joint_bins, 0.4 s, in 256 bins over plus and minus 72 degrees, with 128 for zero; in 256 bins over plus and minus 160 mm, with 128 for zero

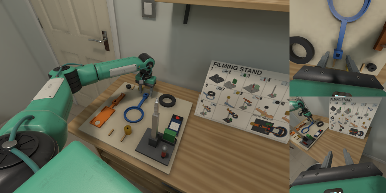R joints 60 98 -53 140 -81 40 -1, 441 -290 274, 55 56 -62, 71 -71 0, 36. L joints 70 53 -74 82 -102 87 -143, 653 401 46, 0 0 -100, -17 99 0, 56. Torso joints 602. Base. Head 34 42. Camera 123 47 599, 61 42 -68, 56 -83 0

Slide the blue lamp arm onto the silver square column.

128 128 128 128 128 128 128 84 126 127 127 126 127 125 127 131 128 128 128 128 128 128
